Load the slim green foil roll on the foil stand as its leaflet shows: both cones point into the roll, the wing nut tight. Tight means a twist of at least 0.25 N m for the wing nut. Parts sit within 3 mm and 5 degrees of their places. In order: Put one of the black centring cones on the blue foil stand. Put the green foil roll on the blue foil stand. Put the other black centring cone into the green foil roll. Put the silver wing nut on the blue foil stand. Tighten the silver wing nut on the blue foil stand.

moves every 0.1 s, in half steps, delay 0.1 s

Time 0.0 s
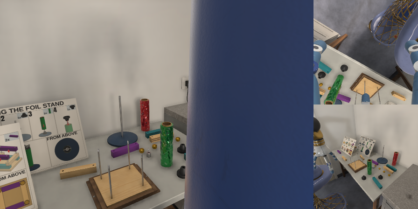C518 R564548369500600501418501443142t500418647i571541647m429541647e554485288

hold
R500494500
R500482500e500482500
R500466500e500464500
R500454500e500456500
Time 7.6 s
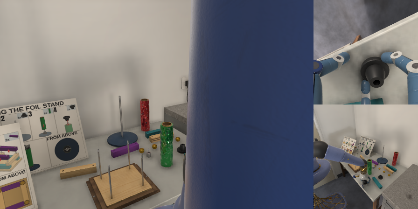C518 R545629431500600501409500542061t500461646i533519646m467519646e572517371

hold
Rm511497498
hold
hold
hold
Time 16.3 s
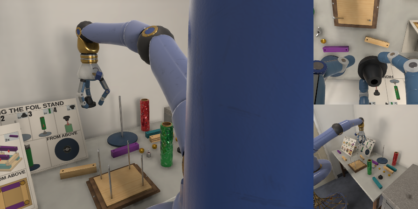C518 R438555436495600499400495492051t500470645i532514646m468514646e500503382

B507493500
B508493500
B508493500
B507493500
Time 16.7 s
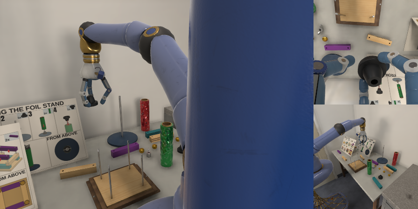C518 R439555440495600499400495492051t500470645i532514646m468514646e501503386

B506494500
B506494500
B506495500
B505496500
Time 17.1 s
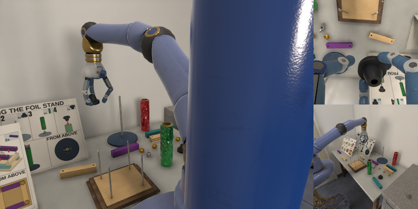C518 R439555444495600499400495492051t500470645i532514646m468514646e501503390

B503497500
B502498500
hold
B501499500
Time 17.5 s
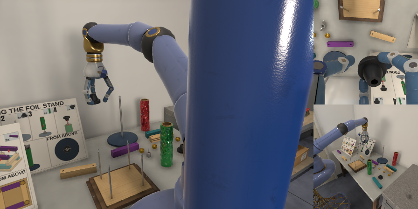C518 R440555446495600499400495492051t500470645i532514646m468514646e502503392

B502498500
B503497500
B504497500
B504496500
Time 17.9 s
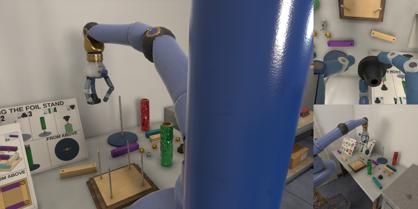C518 R440555448495600499400495492051t500470645i532514646m468514646e502503393

B505495500
B507494500
B507493500
B507493500
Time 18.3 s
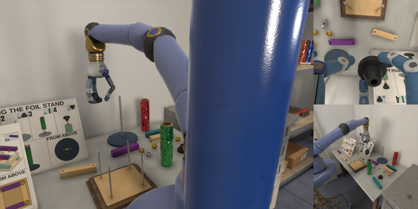C518 R440555451495600499400495492051t500470645i532514646m468514646e502503396

B508493500
B508493500
B507493500
B506494500
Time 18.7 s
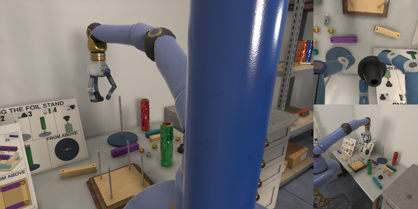C518 R441555455495600499400495492051t500470645i532514646m468514646e503503401

B506494500
B506495500
B505496500
B503497500
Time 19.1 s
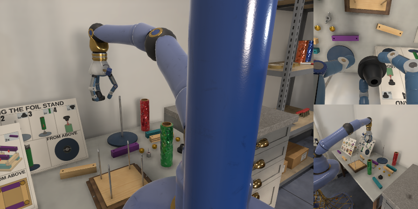C518 R441555459495600499400495492051t500470645i532514646m468514646e503503404

hold
hold
B501499500
B502498500
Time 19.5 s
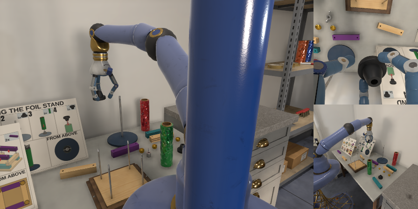C518 R442555460495600499400495492051t500470645i532514646m468514646e504503406

B503497500
B504496500
B505495501
B506495500
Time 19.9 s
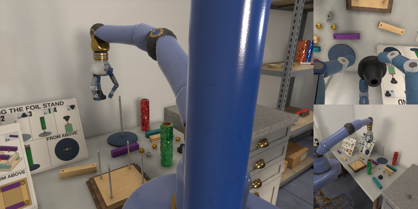C518 R442555461495600499400495492051t500470645i532514646m468514646e504503407

B507494500
B507493500
B507493500
B508493500
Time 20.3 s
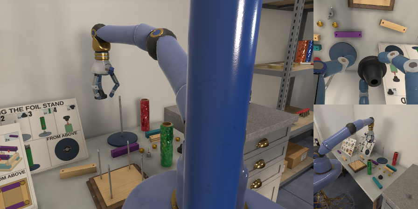C518 R442555465495600499400495492051t500470645i532514646m468514646e504503411

B508493500
B507493500
B506494500
B506495500
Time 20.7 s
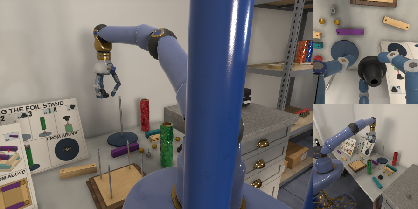C518 R443555470495600499400495492051t500470645i532514646m468514646e505503415

B505495500
B504496500
B503497500
hold
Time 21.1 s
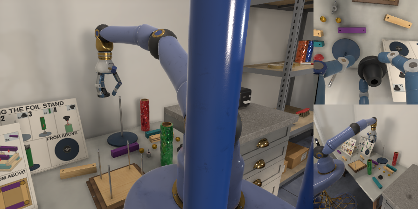C518 R443555473495600499400495492051t500470645i532514646m468514646e505503418

B501499500
hold
B502498500
B503497500
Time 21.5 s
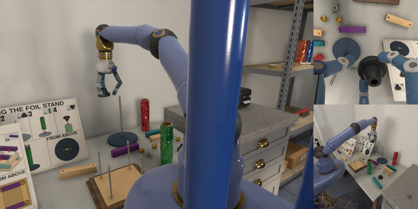C518 R443555473495600499400495492051t500470645i532514646m468514646e506503419

B505496500
B505496500
B506495500
B507494500
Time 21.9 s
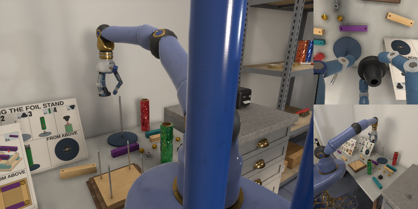C518 R444555475495600499400495492051t500470645i532514646m468514646e506503421

B507493500
B507493500
B508493500
B508493500
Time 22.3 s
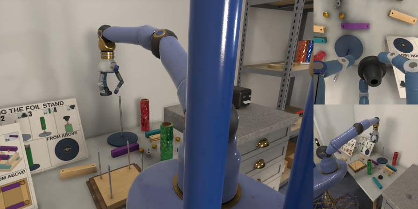C518 R444555480495600499400495492051t500470645i532514646m468514646e506503425

B507493500
B506494501
B506495500
B505495500
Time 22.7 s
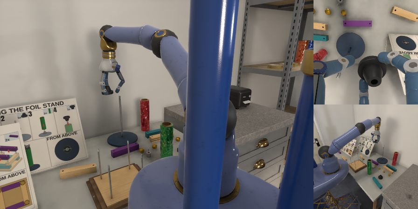C518 R445555484495600499400495491051t500470645i532514646m468514646e507503430

B504496500
B503497500
hold
hold
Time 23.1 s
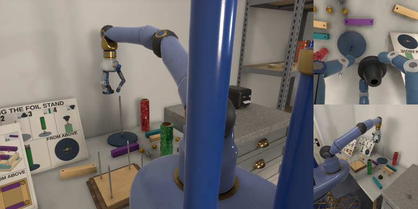C518 R445555486495600499400495492051t500470645i532514646m468514646e507503432

B501499500
B502498500
B503497500
B504496500
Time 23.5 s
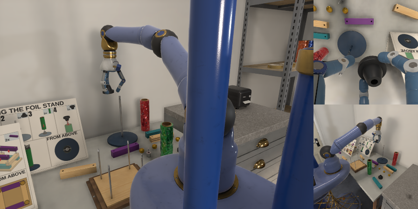C518 R445555487495600499400495491051t500470645i532514646m468514646e507503433

B505495500
B506494500
B507494500
B508493500
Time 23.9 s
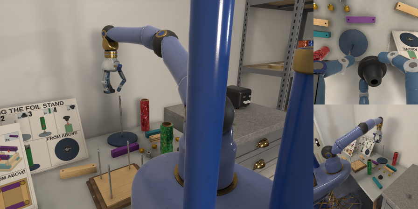C518 R446555490495600499400495491051t500470645i532514646m468514646e508503436

B508493500
B507493500
B507493500
B507493500
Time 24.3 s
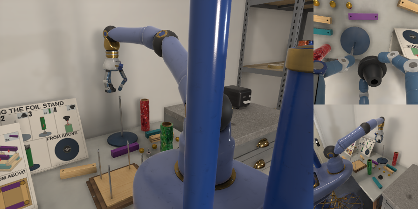C518 R446555494495600499400495492051t500470645i532514646m468514646e509503440

B507494500
B506495500
B505496500
B504496500
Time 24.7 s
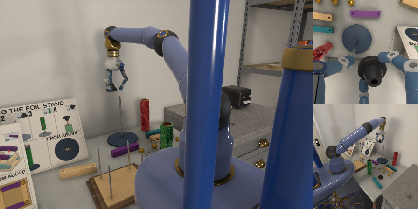C518 R447555498495600499400495491051t500470645i532514646m468514646e509503444

hold
B501499500
hold
B502499500
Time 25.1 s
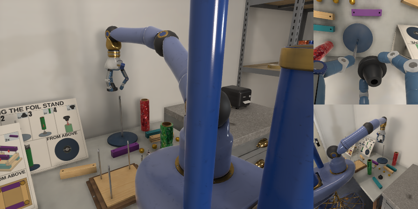C518 R447555500495600499400495492051t500470645i532514646m468514646e509503445

B503498500
B503497500
B504496500
B505495500
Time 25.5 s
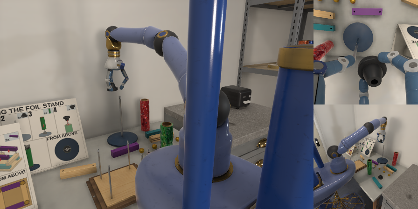C518 R447555501495600499400495491051t500470645i532514646m468514646e509503447

B506494500
B507493500
B507493501
B507493501
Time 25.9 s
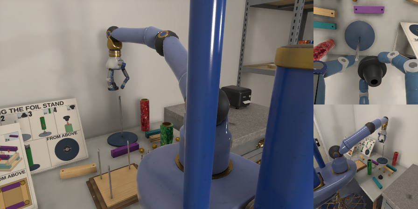C518 R448555504495600499400495491051t500470645i532514646m468514646e510503450

B508493500
B508493500
B508493500
B507493500
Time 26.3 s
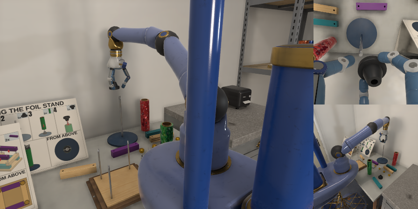C518 R448555509495600499401495491051t500470645i532514646m468514646e510503454

B506494500
B505495500
B504496500
B503497500
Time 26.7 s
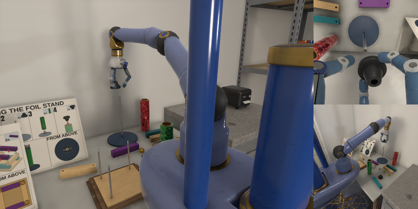C518 R449555512495600499401495491051t500470645i532514646m468514646e511503458

B502498500
hold
B502499500
B504497500
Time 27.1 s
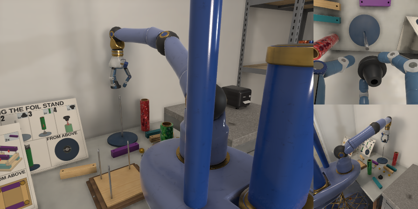C518 R449555513495600499401495491051t500470645i532514646m468514646e511503459

B504496500
hold
hold
hold
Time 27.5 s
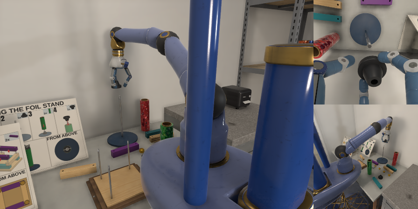C518 R449555515495600499401495491051t500470645i532514646m468514646e511503461

hold
hold
hold
hold
hold
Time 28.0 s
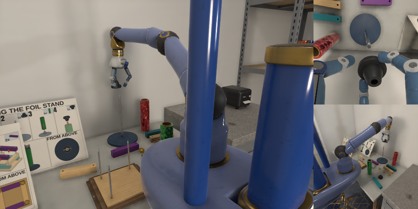C518 R449555515495600499401495491051t500470645i532514646m468514646e511503461

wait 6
R508510490
R517522481502500501500
R523526477
R521530474501500503500
